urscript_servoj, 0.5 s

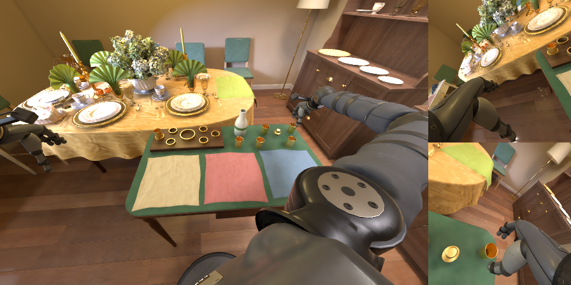R joints 81 102 -95 70 -99 43 -153, 344 -803 887, 0 1 -100, 63 -78 -1, 62, tips 15 8 124, 24 86 126, 6 85 125, -10 40 66, -22 39 60. L joints -55 147 51 90 95 -43 41, 640 160 1023, 0 0 -100, -97 26 0, 96, tips 15 12 123, 21 -106 124, 4 -106 125, -13 -107 122, -28 -104 102. Torso joints 643. Base. Head -38 45. Camera 114 -50 1357, 56 -43 -71, -61 -79 0
servoj([1.4114, 1.7747, -1.6608, 1.2213, -1.7331, 0.7577, -2.6700]) # right
rq_move(90) # right
set_thumb([0.015, 0.008, 0.124]) # right
set_index([0.024, 0.086, 0.126]) # right
set_middle([0.006, 0.085, 0.125]) # right
set_ring([-0.010, 0.040, 0.066]) # right
set_little([-0.022, 0.039, 0.060]) # right
servoj([-0.9673, 2.5579, 0.8933, 1.5745, 1.6667, -0.7490, 0.7147]) # left
rq_move(0) # left
set_thumb([0.015, 0.012, 0.123]) # left
set_index([0.021, -0.106, 0.124]) # left
set_middle([0.004, -0.106, 0.125]) # left
set_ring([-0.013, -0.107, 0.122]) # left
set_little([-0.028, -0.104, 0.102]) # left
set_torso([0.643])
set_base([0.000, 0.000, 0.0000])
set_head([-0.6617, 0.7858])

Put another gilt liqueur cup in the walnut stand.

servoj([1.4006, 1.7717, -1.6778, 1.2204, -1.7300, 0.7316, -2.6594]) # right
set_index([0.023, 0.086, 0.125]) # right
set_middle([0.006, 0.086, 0.125]) # right
set_little([-0.021, 0.039, 0.059]) # right
